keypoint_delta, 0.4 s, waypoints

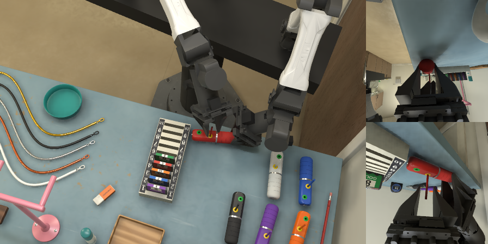R 116 1104 502, 28 66 -70, 92 2 40, 31. L 186 1148 501, -74 67 4, -5 0 -100, 34. Camera 1168, 3 90 43, 100 -3 0

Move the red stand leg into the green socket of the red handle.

R500502499502501504483501492 L500500500501500510500500490
